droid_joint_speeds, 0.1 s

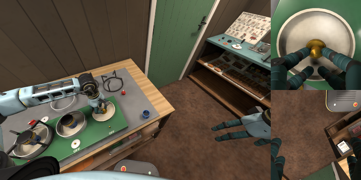R joints 94 107 -84 144 -83 96 127, 274 -348 219, -1 0 -100, 0 100 0, 112, tips 19 -66 131, 19 66 131, -19 66 131, -19 -66 131. L joints 66 65 -84 117 -106 80 -151, 404 251 71, 0 -1 -100, -92 39 0, 17, tips 19 17 131, 19 -17 132, -19 -11 130, -19 11 130. Torso joints 736. Base. Camera 128 8 612, 63 7 -77, 11 -99 0

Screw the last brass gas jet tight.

[0.00, 0.00, 0.00, 0.00, 0.00, 0.00, 0.00, 0.00, 0.000, 0.000, 0.000, 0.000, 0.000, 0.000, 0.000, 0.000, 0.000, 0.000, 0.000, 0.000, -0.15, 0.08, 0.12, 0.16, -0.07, 0.03, 2.22, 0.75, 0.000, 0.000, 0.000, 0.000, -0.012, -0.004, 0.000, -0.028, 0.005, 0.000, 0.028, 0.005, 0.001, 0.000, 0.000, 0.00]
